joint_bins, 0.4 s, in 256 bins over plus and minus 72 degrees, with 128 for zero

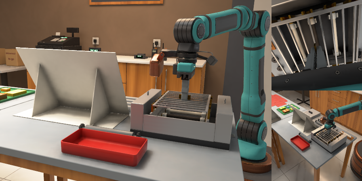R joints -3 10 90 0 80 64, 756 32 98, 0 0 -100, 87 49 0, 4. Camera 1440 533 296, -65 -73 -21, -75 67 3

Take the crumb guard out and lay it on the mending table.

124 137 108 128 139 132 0
